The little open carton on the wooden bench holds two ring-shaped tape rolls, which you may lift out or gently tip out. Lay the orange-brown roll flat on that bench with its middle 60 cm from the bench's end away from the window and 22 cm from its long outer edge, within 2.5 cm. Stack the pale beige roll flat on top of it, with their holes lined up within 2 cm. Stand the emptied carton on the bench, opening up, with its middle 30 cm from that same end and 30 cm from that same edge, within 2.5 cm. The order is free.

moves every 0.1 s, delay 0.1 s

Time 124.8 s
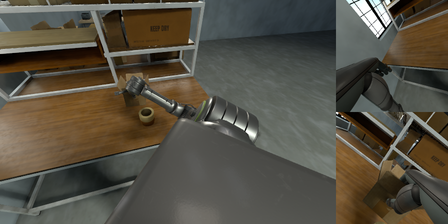C545 R446633418491596525470474591000t519547647i525564649m505562648r485559645l467561630e530631368 L320622260500600500586500449114t518513647i525376648m505376649r485375645l467377622e381625198

R569498504500502500500
R568498504500502499500
R564498504500502499500
R560498503500502500500
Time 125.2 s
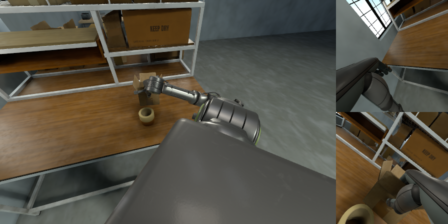C545 R470633420492596525472473592000t519547647i525564649m505562648r485559645l467561630e562614375 L320621260500600500586500449114t518513647i525376648m505376649r485375645l467377622e380625198

R556500502500502500500
R554503502500502500500
R552507503499502499500t499513496
R553516504499503499500
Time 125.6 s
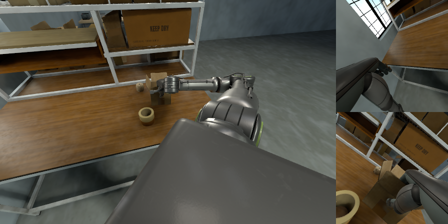C545 R490634421492596526475473593000t519547647i525564649m505562648r485559645l467561630e586586377 L319622260500600500586500449114t518513647i525376648m505376649r485375645l467377622e380625198

R555525505500504500500
R555535506500505500500
R553539506500505500500
R548540506500505500500
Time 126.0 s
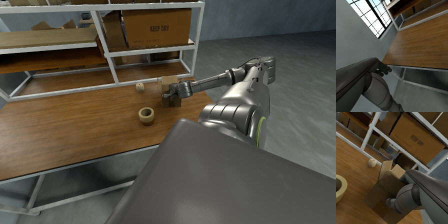C545 R509644424494597525479474594000t518547648i525564649m505562648r485559645l467561630e597566373 L319622261500600500586500449114t518513647i525376648m505376649r485375645l467377622e380625198

R542537505501505500500
R533531502
R524527499501503499500
R518525496
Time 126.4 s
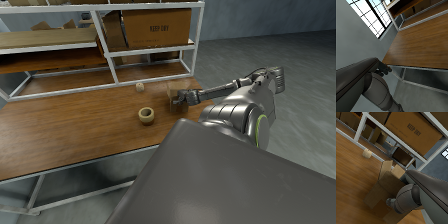C545 R523657425495596526484474595000t518547648i525564649m505562648r485559645l467561630e604573365 L319622261500600500586500449114t518513647i525376648m505376649r485375645l467377622e380625198

R513525495
R509521495500500500500
R506516495
R503508496
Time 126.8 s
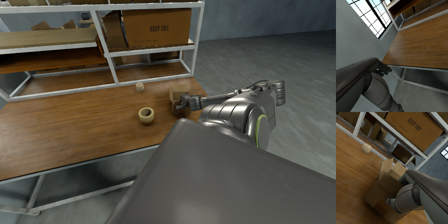C545 R527666424496597526485474595000t518547648i525564649m505562648r485560645l467561630e608584358 L319622261500600500586500449114t518513647i525376648m505376649r485375645l467377622e380625198

hold
hold
hold
Rt499510497i499492497m500499500
Rt500503499i500497499r500499500
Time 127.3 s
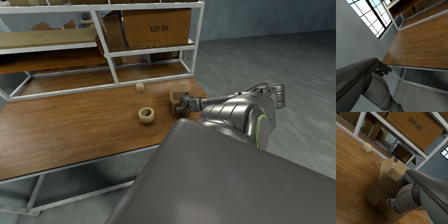C545 R527667424495596526484474595000t518547648i525564649m505562648r485560645l467561630e608587357 L319622261500600500586500449114t518513647i525376648m505376649r485375645l467377622e380625198

Rt500499500i500501500m500501500r500501500
Rl500501500
Rt500499500i500501500m500501500r500501500l500502500
Rt500499500m500501500r500501500l500502500
Rt500497500i500503500m500503500r500503500l500504500
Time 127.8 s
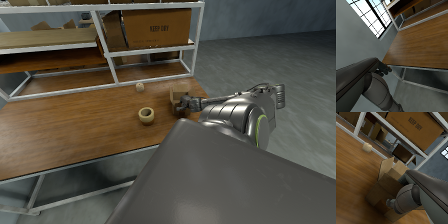C545 R528668424496597526484474595002t518545648i526566650m505564648r484561645l467563630e608587356 L319622261500600500586500449114t518513647i525376648m505376649r485375645l467377622e380625198

Rt500493500i500508499m500508500r500508500l500506500
Rt500490500i500510499m500511500r501511500l499512500
Rt500489500i500511500m500512501r501515500l500512500
Rt500493500r500512500l500509500
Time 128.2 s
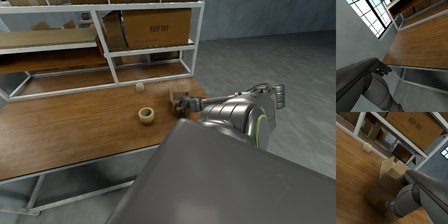C545 R528668424496597526485474595019t518537648i526575649m505573648r485571645l466572630e608587356 L319622261500600500586500449114t518513647i525376648m505376649r485375645l467377622e380625198

Rr500507500l501508500
hold
Rm500501500
R501498499t500499500m500502500r500501500l500502500
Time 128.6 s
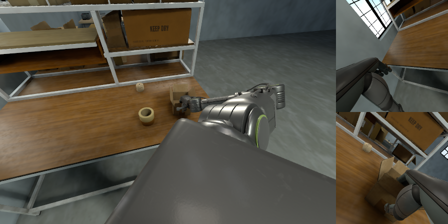C545 R528668424496597526485474595030t518532648i526580649m505579649r485580645l467582630e608587356 L319622261500600500586500449114t518513647i525376648m505376649r485375645l467377622e380625198

R501495499t500496500i499504500m500505500r500505500l500505500
R501491498t500492500i499508500m500508500r500508500l500508500
R500484497t500490500i500510500m500510500r500510500l500510500
R500479497t500489500i500511500m500511500r500510500l500510500
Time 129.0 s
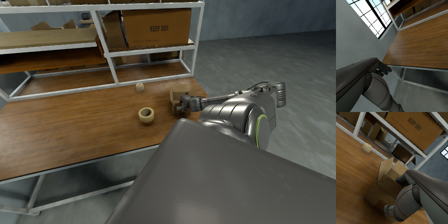C545 R528666424495597526485474595042t518526648i525585649m505586649r485586645l467589630e608585357 L319622261500600500586500449114t518513647i525376648m505376649r485375645l467377622e380625198

R500474496t500489500i500511500m500511500r500511500l501508500
R501472496t500489500i500511500m500511500r500511500l500511500
R500469495t500489500i500511500m500510500r500511500l500508500
R499467495t500491500i500509500m500508500r500509500l500506499
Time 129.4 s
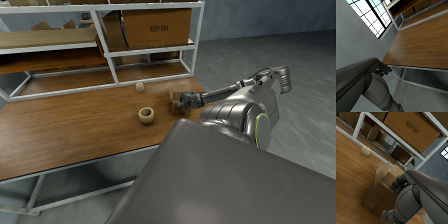C545 R528657423495596526485474595070t518512648i525600649m505600649r485600645l467603630e607572363 L319622261500600500586500449114t518513647i525376648m505376649r485375645l467377622e380625198

R495466494i500505500m500505500
R488467493l500502500
R481467493l500501500
R478470494l500501500
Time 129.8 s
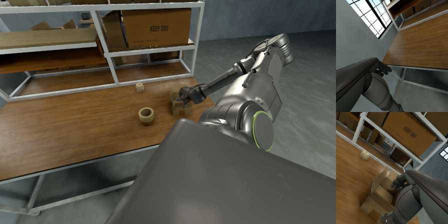C545 R525646421495596526485473595083t518505648i525606649m505606649r485607645l467607630e599548372 L319622261500600500586500449114t518513647i525376648m505376649r485375645l467377622e380625198

R476473494l500502499
R481480495
R486485496e483485507
R493491498l500499500e490491504
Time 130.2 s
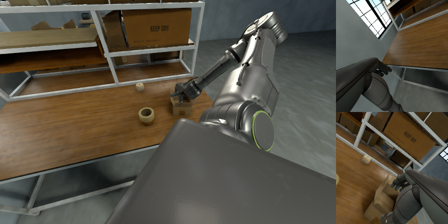C545 R517638420496596526485474595084t518505648i525606649m505606649r485607645l467608629e587534379 L319622260500600500586500449114t518513647i525376648m505376649r485375645l467377622e380625198

Rl501498501e494494502
Re500499500
R501497498l500500501e501500500
Rl499502499e501500500
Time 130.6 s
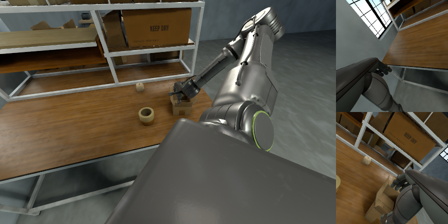C545 R516636420496596526485474595084t518505648i525606649m505606649r485607645l468607630e583531380 L319621260500600500586500449114t518513647i525376648m505376649r485375645l467377622e380625198

Re501501500
Re501501500
hold
hold
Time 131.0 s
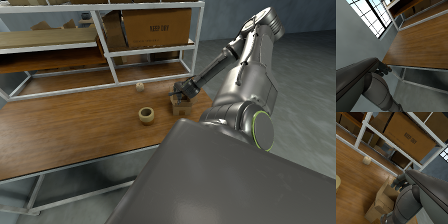C545 R516636419496596526485474595084t518505648i525606649m505606649r485607645l468605630e583531380 L319621260500600500586500449114t518513647i525376648m505376649r485375645l467377622e380625198

hold
hold
hold
hold
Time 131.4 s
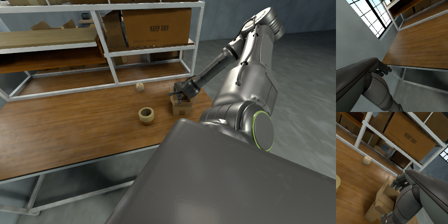C545 R516636419496596526485474595084t518505648i525606649m505606649r485607645l468605630e583531380 L319621260500600500586500449114t518513647i525376648m505376649r485375645l467377622e380625198

hold
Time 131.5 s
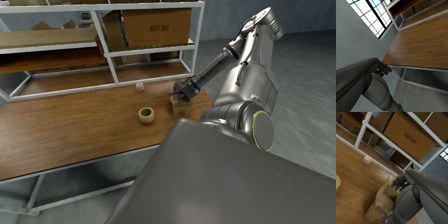C545 R516636419496596526485474595084t518505648i525606649m505606649r485607645l468605630e583531380 L319621260500600500586500449114t518513647i525376648m505376649r485375645l467377622e380625198

hold
hold
hold
hold
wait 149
done
